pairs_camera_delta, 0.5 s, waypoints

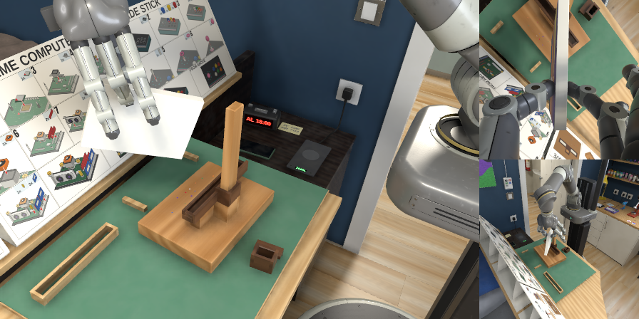R -183 -112 718, 19 76 63, 29 57 -77, 9, tips 0 -17 175, 30 94 176, 0 16 177, -30 99 175. Base. Camera 709, 8 -79 -61

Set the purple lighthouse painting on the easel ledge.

position x=+81 y=+31 z=+56 rotation rx=+9.1 ry=-16.7 rz=-27.2 grip=-9 thumb thumb_x=+0 thumb_y=+22 thumb_z=-11 index index_x=+0 index_y=+0 index_z=+0 middle middle_x=+0 middle_y=-35 middle_z=-19 ring ring_x=+0 ring_y=+0 ring_z=+0
